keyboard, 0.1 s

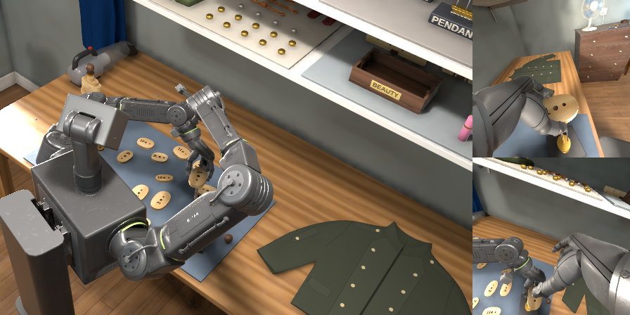R 23 1044 1219, -31 91 27, 66 0 75, 51, tips 13 -4 104, 13 83 105, 5 37 62, -9 33 55, -18 32 50. L 30 1285 1224, -11 86 -49, -97 0 22, 34, tips 13 -7 104, 13 -67 105, 5 -38 53, -9 -36 47, -18 -35 43. Base. Camera 1596, 8 70 71, 99 -11 0

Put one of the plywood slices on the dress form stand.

L> f2 x15
